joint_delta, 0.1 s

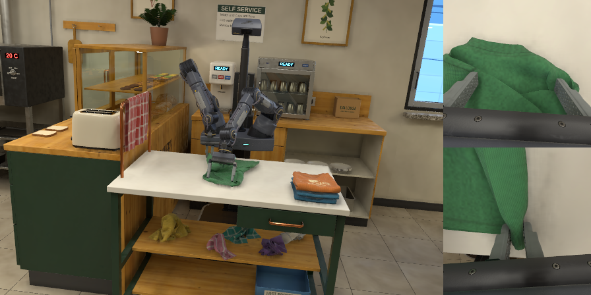R joints 2 41 13 127 -63 32 57, 347 -141 794, 1 0 -100, 19 -98 0, 17. L joints -29 78 -23 54 -11 27 26, 710 -29 800, 51 -6 -86, -11 -99 0, 110. Torso joints 492. Base. Camera 2509 166 1452, -96 -11 -27, -13 99 6

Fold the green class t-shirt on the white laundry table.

R499506501497504503499495 L501503500498500502500500 B500500500
